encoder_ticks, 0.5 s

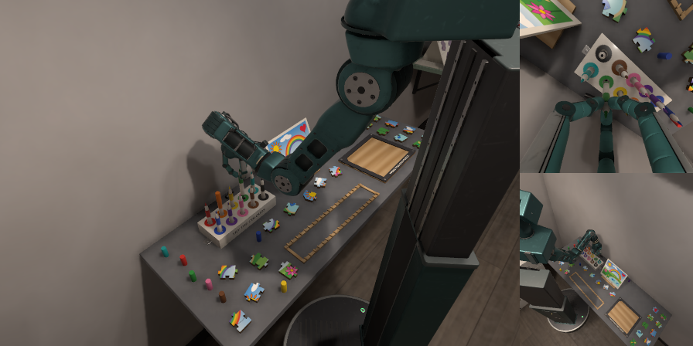R joints 30 24 89 -42 -106 -107, 412 -276 160, 0 0 -100, 47 88 0, 8, tips 0 -13 152, 10 6 152, -10 6 152. Torso joints 786. Base. Camera 204 564 873, 12 -76 -64, -99 -11 -7
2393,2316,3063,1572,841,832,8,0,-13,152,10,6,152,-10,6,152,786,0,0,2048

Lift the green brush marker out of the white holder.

2394,2310,3100,1569,857,811,0,0,-8,150,4,2,149,-4,2,149,786,0,0,2048
